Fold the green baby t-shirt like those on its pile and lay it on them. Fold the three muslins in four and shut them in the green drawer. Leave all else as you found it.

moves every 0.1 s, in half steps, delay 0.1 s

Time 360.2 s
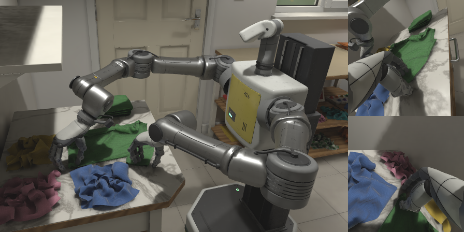C529 R426660450493600494419491442036t514525634i525577636m507577635r489578631e474607552 L489659456493600505584509447042t514478634i525420635m507421635r489420632e570604375

Rt501508498i500496499m500498499r500494500 Lt501493499i500503500m500502500
Rt500502500i500498500m500499500r500499500 L500500503t500498500i500501500r500502500
R502504501t500503500r500499500 L500502503t500499500
Rt500507499i500497500m500498500r500498500 L500502503t500495499i500503499m500503499
R502504501t500499500i500499500m500499500r500498500 L500502503t500499500i500501500m500502500r500502500
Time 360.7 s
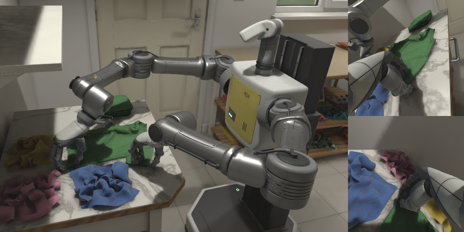C529 R426660450493600494419491442029t515529634i525574635m507575635r489573632e474607551 L489660457493600505584509447036t515474634i525422635m506423635r489423632e570604375

Rt500501500i500496500m500496500r500498500 L502502501t500497500i500504500m500505500r500505500
Rt500501500i500498500m500499500r500497500 Lt500499501
Rt500509498i499494498m500498499 Li500504500
R502504501t501517495i499491497m500496498r500497500 Lt500498500i500501500r500502500
Rt501516496 L500500503t501492498i499504499m500503499r500505500
